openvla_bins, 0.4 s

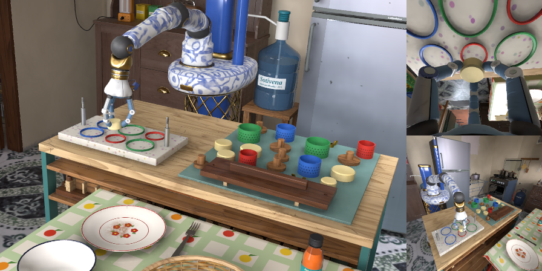R -298 -48 1677, -14 96 26, 48 30 -83, 43, tips 0 -32 146, 23 13 146, -25 14 147. Base. Camera 698, 6 -92 -38

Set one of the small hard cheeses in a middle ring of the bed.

127 139 133 128 125 127 50 128 128 128 129 128 128 128 128 128 128 128 128
